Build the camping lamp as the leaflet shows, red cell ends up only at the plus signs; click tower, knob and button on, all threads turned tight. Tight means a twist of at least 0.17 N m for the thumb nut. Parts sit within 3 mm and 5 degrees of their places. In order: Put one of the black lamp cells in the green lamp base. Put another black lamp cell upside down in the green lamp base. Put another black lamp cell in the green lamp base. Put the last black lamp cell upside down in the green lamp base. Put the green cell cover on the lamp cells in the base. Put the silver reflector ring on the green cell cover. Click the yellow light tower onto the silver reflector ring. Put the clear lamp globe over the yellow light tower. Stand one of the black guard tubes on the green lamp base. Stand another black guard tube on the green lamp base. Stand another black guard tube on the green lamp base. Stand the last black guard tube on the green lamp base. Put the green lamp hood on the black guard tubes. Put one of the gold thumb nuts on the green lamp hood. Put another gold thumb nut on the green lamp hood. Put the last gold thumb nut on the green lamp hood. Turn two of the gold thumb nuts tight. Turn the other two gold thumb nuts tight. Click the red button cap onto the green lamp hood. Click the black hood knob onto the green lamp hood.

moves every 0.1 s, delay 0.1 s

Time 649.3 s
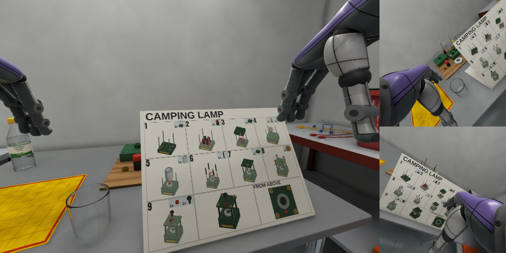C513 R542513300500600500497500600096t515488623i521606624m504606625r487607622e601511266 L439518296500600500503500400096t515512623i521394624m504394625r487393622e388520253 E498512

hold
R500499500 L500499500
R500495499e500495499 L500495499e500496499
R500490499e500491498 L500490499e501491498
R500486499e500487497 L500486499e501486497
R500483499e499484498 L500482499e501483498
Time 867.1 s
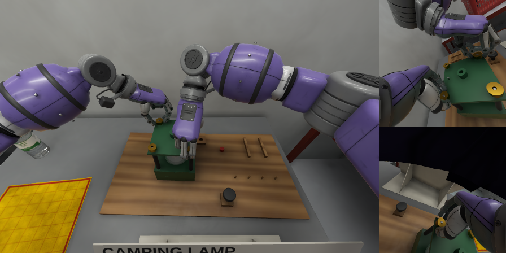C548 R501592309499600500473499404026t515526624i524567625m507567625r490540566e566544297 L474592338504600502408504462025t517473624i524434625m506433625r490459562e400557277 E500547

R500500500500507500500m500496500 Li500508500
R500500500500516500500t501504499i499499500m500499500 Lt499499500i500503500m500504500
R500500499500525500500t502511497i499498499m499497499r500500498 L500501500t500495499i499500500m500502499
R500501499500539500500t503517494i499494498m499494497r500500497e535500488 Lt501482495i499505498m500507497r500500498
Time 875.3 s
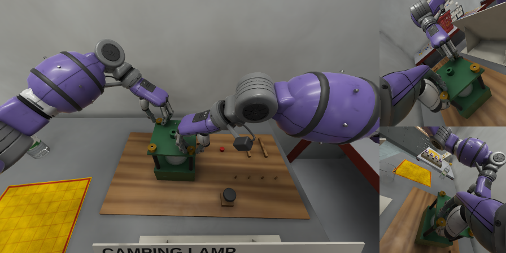C548 R501592309496600501402496521021t513528624i525563625m505564625r490543555e597546282 L474592338504600500401504510021t516472624i525436626m505436625r490457556e407557283 E500547

R500501500500463500500t502498500m501503500r500497506 L500501500500465499500t499502500i499497500m501496500r500501505e476499480
R499501500500477500500r500498506 L500500500501478499500t499499500i499500500r500501505
R499500500500490501500i500500501r500499505 Lt499499500r500501505
Rr500500504 Lt499499500r500502504
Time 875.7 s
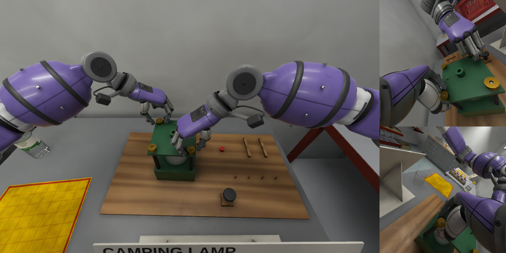C548 R501592309495600499402495479028t515525624i524568625m506568625r490540563e592548285 L474592338504600502405504470028t516475624i524432626m506432625r490458562e401557278 E500547

Lr500501503
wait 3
Ri499499499
hold
hold
Ri500501500
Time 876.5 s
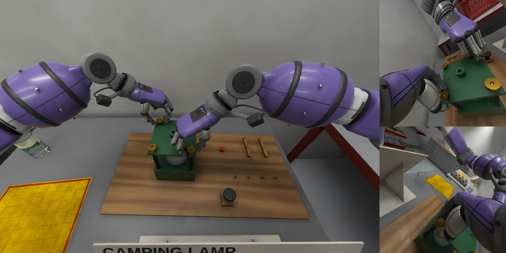C548 R501592309495600499403495478027t515525624i523567625m506568625r490540566e592548285 L474592338504600502405505470027t515474624i524432626m506432625r490460566e401557278 E500547

Rt500503500i501498500m501497500 Lt500496500i500505500m500504500
R500500501t500509500i501492500m501492500 Lt500495500i500506500m500505500
R501501501500500499500t501504499i500499500m500499500 L500501500t500495500i500506500m500505500
Rt502514496i499495499m499495498r500500498 Lt500500499i500506500m500505500
Rt503525490i498490496m499491495r500500497 Li500501500m500505500
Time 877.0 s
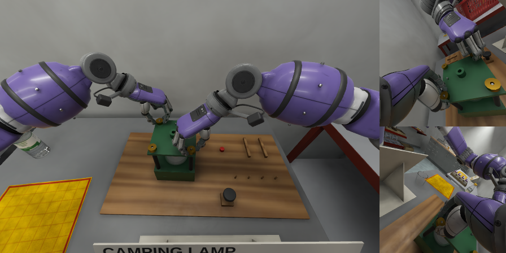C548 R501592309496600499402496478018t515531623i524564625m506563624r490540565e592548285 L475592338505600502405505470020t515472624i524438626m506438626r490460566e401557278 E500547

Rt503530488i498486495m499487494 L499502500t501489497i499505498m500504498r500500499
R499502500t503528488i498486495m500489495r500500497 Lt502475493i498510496m500508496r500500497
Rt504529488i498484495m500488495r500500497 Lt504465487i497516494m499513493
R499501500500503500500m500488495 L500502500499502500500t503467486i497517493m499515492r500500497
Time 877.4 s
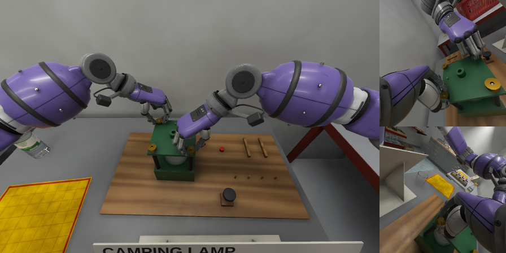C548 R501592309496600499402495478015t515532623i524563624m506562623r490540561e592548285 L474592338505600502405505470016t516469624i524439625m506438625r490460563e401557278 E500547

R499501500500510500500i497485495r500501497 L500502500499510500500i497518493m499516492r500500497
R499502500500517500500t504530487 L500501500500517500500
R500502500500521500500e511493493 L500501500500521500500m500515493r500500497
R500502501501521500500t507530487r500501498 L500501500500522501500t500469487i498517493m500514493
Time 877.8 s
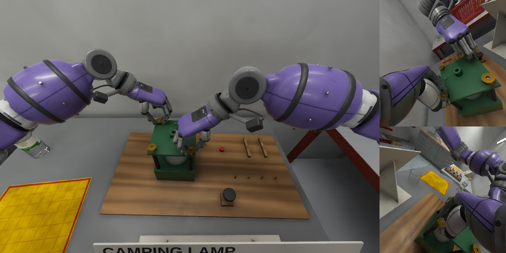C548 R501592309495600500400495502015t510532623i524561624m506562624r490541558e595547283 L474592338505600501400505493015t520469624i523438626m506439625r490459560e404557281 E500547

R500501502501522500500 L500502499500522501500t498470488i498517494m500513494r500499497
R500501502500522500500 L500502498500522500500t495474490i498516494m499510495
R500501503500522500500t512530488i498488496m499486494r500501499 L500502498499522500500t494474490i498515495r500499498
R500501503501520500500 L499502497499520501500t493474490m500508496r500499498
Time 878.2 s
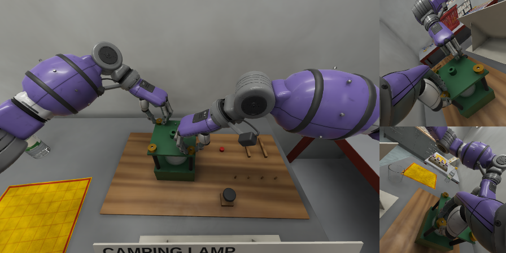C548 R501592309495600501404495528014t508532623i524560624m506563624r490542556e598545281 L474592338505600500402505519015t519469624i524437626m505441624r490458557e411557286 E500547

R500501503501513500500 L499502497500512501500t495475490i498516494
Rt514530487i497487495
hold
hold
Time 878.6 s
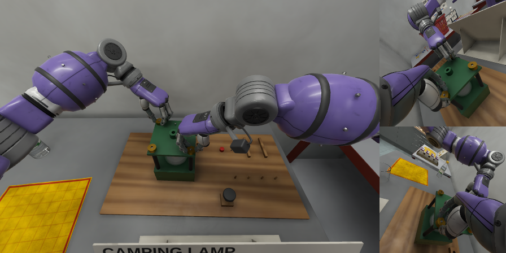C548 R501592309495600502408495538013t509533623i525561624m505560623r490543556e598546280 L474592338505600500404505529014t518468624i525438625m506441624r490458556e413556287 E500547

hold
Rt510520493i497491497m500493497 Lt497483495i498510497m500506498r500499500
R500501501t502505499i499498499m500498499 L500501497t499496499i499502499m500501499r500499500
Rt500499500i500501500m500501500 Lt500501500i500499500m500499500r500501500
Rt500499500i500501500m500501500 L499501498t500501500i500498500m500498500r500501500
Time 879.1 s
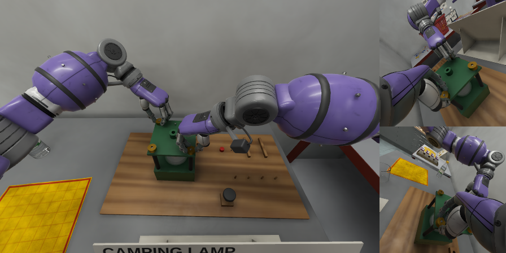C548 R501592309495600502408495538015t509532623i526562624m505561624r490543556e598546280 L474592338505600500404505529016t517470624i525438625m505440624r490457556e413556287 E500547

Rt500499500i500502500m500502500 L499501499499501500500t500501500i500498500m500498500
Rt500498500i500503500m500503500 Lt500502500i500497500m500498500
Rt502492500i500508501m500508501r500499502 L500501499t500506500i500492500m501494500r500501503
Rt504487500i500515501m501512501r500499505 Lt499511500i500486500m501486500r500501505
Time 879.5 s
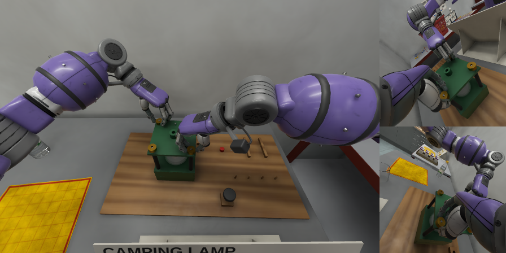C548 R502592309495600502408495538020t509529623i526564624m505564624r490543556e598546280 L474592338505600499405505530021t517472624i525435625m505436625r490458556e414556287 E500547

Rt505490501i500516501r500499505 Lt498509500i499486500m501487500r500502506
Ri498514501m501506501r500499506 Li498489500m500493501r500501506
Rt502499501i497509500r500499505 Li499499500m500499501r500500505
Ri497505500m500502501r500499504 Li500504500m500501500
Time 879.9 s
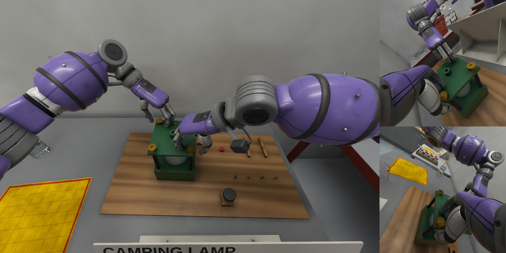C548 R502592309495600502408495538045t514518624i524582625m506574625r490541564e598546280 L474592338505600499405505530045t516482625i523420625m506424625r490460564e414556287 E500547

Ri499499500m500503501 Lm500501500r500500502
R500500500i501493500 L500499500
R500496501i501492500 L500495499500501500500
R500485504499501499500m501503501 L500484495500502501500
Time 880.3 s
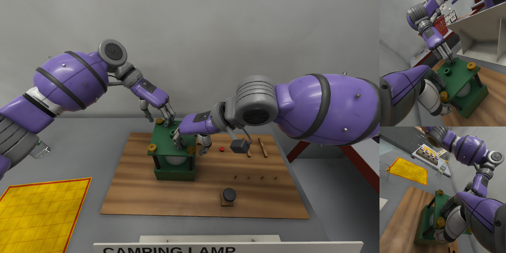C548 R502592309496600502408495539044t514518625i523578625m506576626r490540566e598545280 L474592337505600499405505530043t515482624i524424625m506425625r490460566e413556287 E500547

R500478513499503499500m500501500 L499477485501505501500
R500483531499507499500m500499500 L499481466501511501500e483493492
R501493547499511498500e487491512 L498490452501516502500
R501497553499512498500 L498495447500517502500
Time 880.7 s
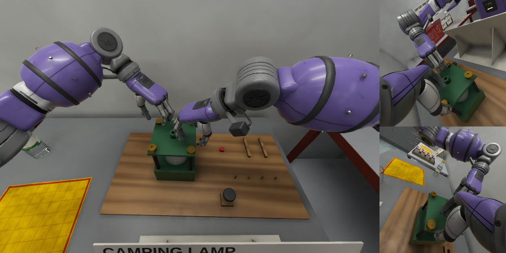C548 R502585321498600501412498547043t514518625i523575625m506576626r490540566e595541284 L474584325502600500410502543043t515482624i524424625m506425625r490460566e408553284 E500547

R501499549500512498500 L498499451500516502500
R501506536500509498500 L499509466500511501500
R501513521500505499500 L500517482499506501500
R501517509 L500519493
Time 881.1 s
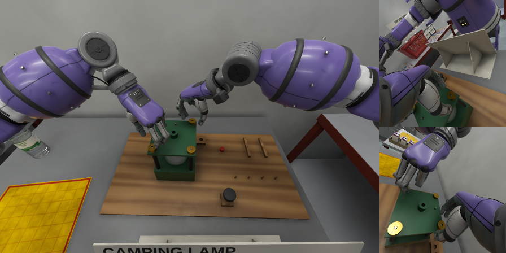C548 R502587336500600499418500557043t514518625i523575625m506576626r490540566e589541288 L473586311500600501418500557043t515482624i524424625m506425625r490460566e403556280 E500547

R501515503 L501517498
R500509500 L500509500
L500504500
hold
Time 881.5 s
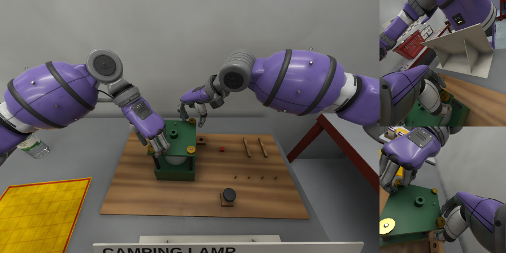C548 R503592337500600500418500558043t514518625i523575625m506576626r490540566e588544288 L473591310500600500418500558043t515482624i524424625m506425625r490460566e403558279 E500547

hold
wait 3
R499499506 L501499494
R497499511 L503499488
R492499507 L507499493
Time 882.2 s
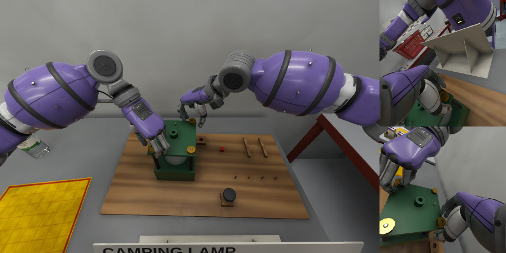C548 R502591339500600500418500558043t514518625i523575625m506576626r490540566e587544289 L473591308500600500418500558043t515482624i524424625m506425625r490460566e402558278 E500547

R490500499 L510500501
R488500494 L512500506
R487500493 L512500506t499498500
R486500496t504505499e491497505 L513500503
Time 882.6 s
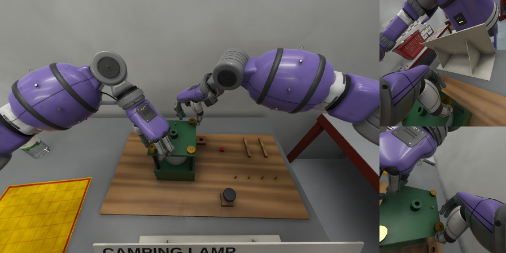C548 R498591338500600500418500558047t512513625i523575625m506576626r490540566e584544290 L477591309500600500418500558047t517486625i524424625m506425625r490460566e405558281 E500547

R486500500t505508499 L514500499t498493499
R487499506t503510499 L512500494t499491499
R491500511t500510499 L509500489t501491499
R496499513t498509499 L504500486t503492499
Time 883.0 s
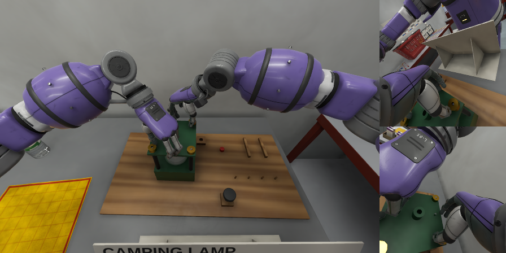C548 R493591340500600499418500558043t519518624i523575625m506576626r490540566e580543293 L483591307500600500419500558044t511483624i524424625m506425625r490460566e408559282 E500547

R502500514 L499501486t504493500e491498494
R508500512t495503500 L493501488t505496500
R511501508t496499500 L489501491t505500501
R513501504t496496501 L486500496t504503501
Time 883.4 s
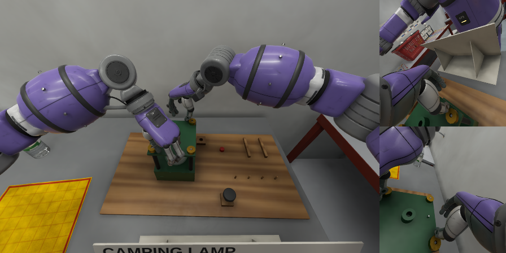C548 R495591344500600500418500558034t516526623i523575625m506576626r490540566e579543293 L481591302500600500419500558035t515474623i524424625m506425625r490460566e404559280 E500547

R513501499t497493501 L486500502t503505501
R511501493t498492501 L488500507t501507501
R509501489t500490501 L492501511t499508501
R504501486t502489501 L497501513t497509501
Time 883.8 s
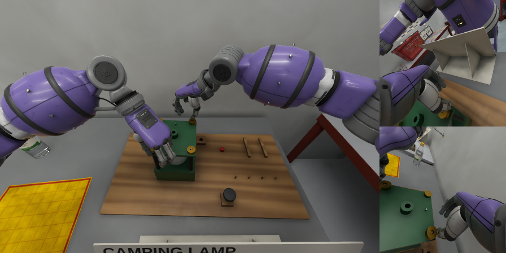C548 R499591343500600500418500558036t511525623i523575625m506576626r490540566e584544291 L476591304500600500418500558036t520475624i524424625m506425625r490460566e402558278 E500547

R499501486t504490501 L501500514t494509500
R493500488t506494501 L507500512t493506500
R489500491t507499501 L511500509t492502499
R487500496t505502501 L513500504t495499499
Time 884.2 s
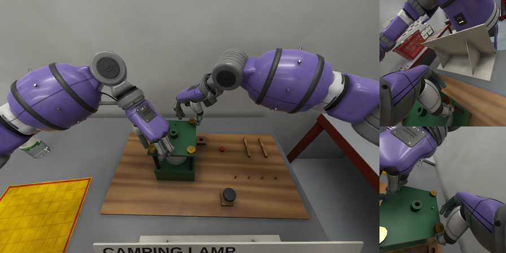C548 R498591338500600500418500558049t513512624i523575625m506576626r490540566e584544290 L477591309500600500418500558048t516487625i524424625m506425625r490460566e405558281 E500547

R487500501t503505500e489497506 L513500499t496496499
R489500506t501505500 L511500494t499496500
R492499510t499506500 L508500490t501495500
R497500513t497505500 L504500487t502495500
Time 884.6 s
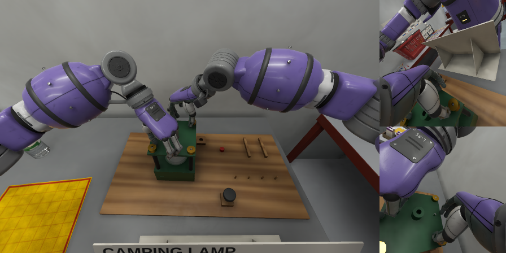C548 R493591339500600500418500558046t519514625i523575625m506576626r490540566e580543293 L482591308500600500418500558046t511485624i524424625m506425625r490460566e408559282 E500547

R502500514t496505499 L499500486t504495500
R507500513501500500500t493505499 L493500488t507495501
R512500510t491501499 L489501491t509498501
R515501504t491498500 L486501496t509502501
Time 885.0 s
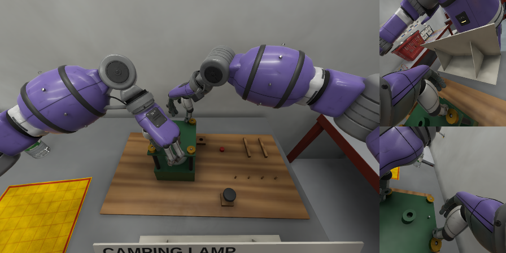C548 R494591344499600500419500558037t520524624i523575625m506576626r490540566e579543293 L482591303500600500419500558036t510476623i524424625m506425625r490460566e405559280 E500547

R515502499t492494500 L485501501t507506501
R512502493t495492501 L487501507t504508501
R510502490t498490501 L491501511t501509501
R504501487t502491501 L496500513t499507501
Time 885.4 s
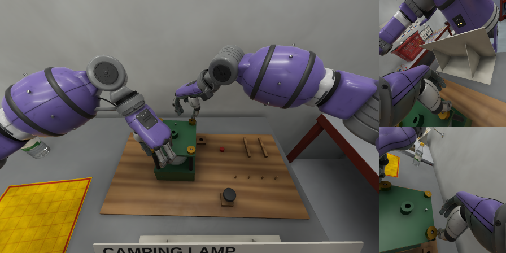C548 R499591343500600500419500558039t509521624i523575625m506576626r490540566e584544291 L477591304500600500418500558039t520479624i524424625m506425625r490460566e402559278 E500547

R499500487t504495501 L501500514t496506501
R493500488t505498501 L506500513t494504500
R490500492t505501500 L511500509t493501500
R487500496t506504500e492497505 L513499504t494498500e508497508
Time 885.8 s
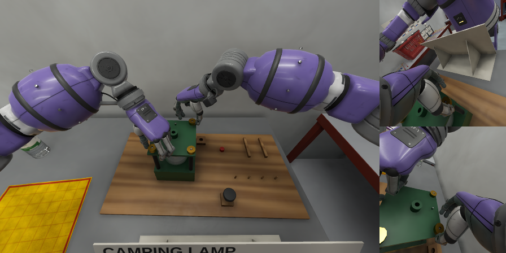C548 R498591338500600500418500558049t512512625i523575625m506576626r490540566e584544290 L477591309500600500418500558048t518488625i524424625m506425625r490460566e406559281 E500547

R487500501t504505500 L513500498t497496500
R489499507t502508500 L511500493t499494499
R492500511 L508500490t501494499
R497500513t498507499 L503500487t503493499
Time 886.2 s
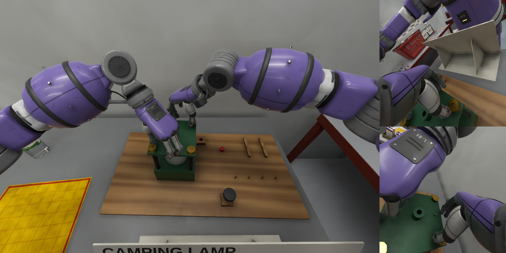C548 R493591339500600500419500558045t519515625i523575625m506576626r490540566e580543293 L482591308500600500418500558047t511486624i524424625m506425625r490460566e408558282 E500547

R502500514t496505499 L498500486
R508500512t494503499 L493500488t506495500
R512501510t493500500 L489501491t508499501
R514501505t493497500 L486501496t508502501
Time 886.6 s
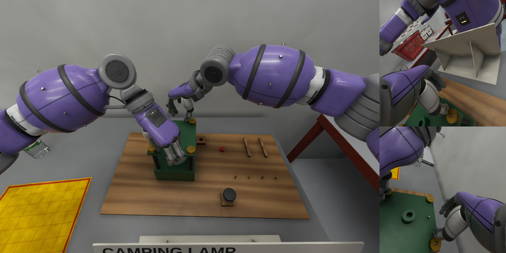C548 R494591344499600500419500558036t519524623i523575625m506576626r490540566e579543293 L482591303500600500419500558036t511476623i524424625m506425625r490460566e404559280 E500547

R515502499t494494501 L485501501t507505501
R513502493t496492501 L487501507t504507501
R510502490t499490501 L491501511t501509501
R504501487t502490501 L496500513t498509501
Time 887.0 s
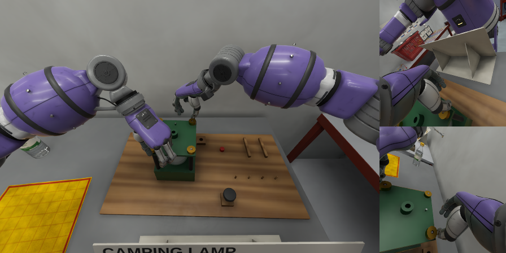C548 R499591343500600500419499558037t510524623i523575625m506576626r490540566e584544291 L477591304500600500418500558038t521478624i524424625m506425625r490460566e402558278 E500547

R499501486t504491501 L500500513t495508501
R494501488t506494501 L506500512t493505501
R490501491t508499501e496497502 L511500509t492501500
R488500496t506502500 L513500504t494498500
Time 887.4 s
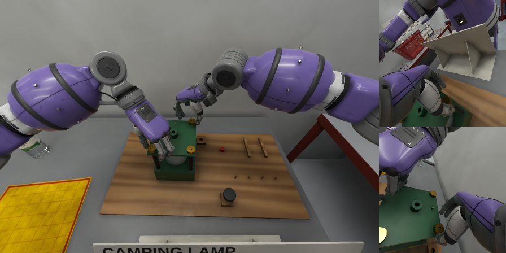C548 R498591338500600500418500558049t512512624i523575625m506576626r490540566e584543290 L477591309500600500418500558048t518488625i524424625m506425625r490460566e406558281 E500547

R487499501t504505500 L513500498t496495499
R489500506t502506500 L511500493t499495499
R492500510t500507500 L508500490t501494499
R497500513t498505500 L502500488
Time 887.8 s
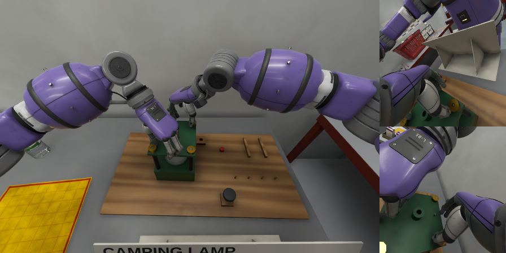C548 R493592339500600500419500558046t519515625i523575625m506576626r490540566e580544293 L482591308500600500418500558045t511485624i524424625m506425625r490460566e408559282 E500547

R502500514t496505500 L498500486t504495500
R507500512t493504499 L493500488t506498501
R512500510t491501499 L489501492t508500501
R515501504t491498500 L486501497t508503501
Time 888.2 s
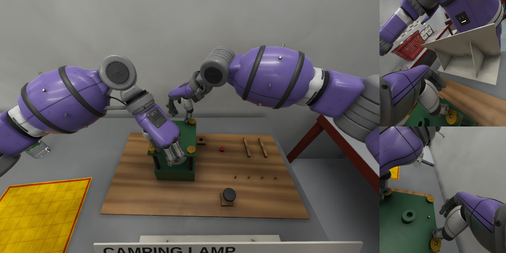C548 R495591344499600500419499558036t518525624i523575625m506576626r490540566e579544293 L481591303500600500419500558036t512475624i524424625m506425625r490460566e405559280 E500547

R515502499t493494500 L485501501t506506501
R512502493t495492501 L487501507t504508501
R509502490t498490501 L490501511t501510501
R504501487t501490501 L496500514t498508501
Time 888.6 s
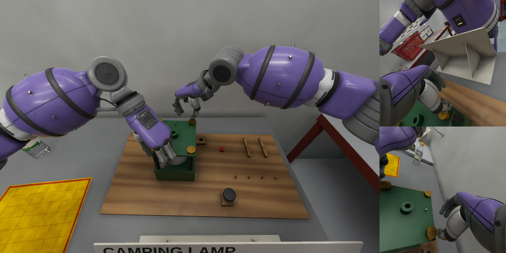C548 R499591343500600500419499558037t509523623i523575625m506576626r490540566e584544291 L477592304500600500418500558040t520479624i524424625m506425625r490460566e402559278 E500547

R501501485t504492501 L500499514t496506500
R499501485t506496501 L502499514t495503500
R501501487t507499501e507497497 L499500512t495500500e504496505
R506500493t504503500 L494501506t497497500
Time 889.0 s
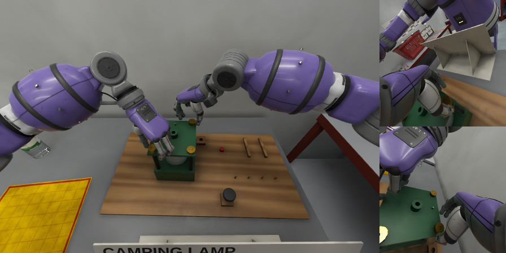C548 R500592337500600500419499558047t514514625i523575625m506576626r490540566e586544289 L476592310500600500418500558047t516486625i524424625m506425625r490460566e405558280 E500547

R510499499t501504500 L490500501t499496500
R508499501 L492500498
R503500501t500502500 Lt500498500
hold
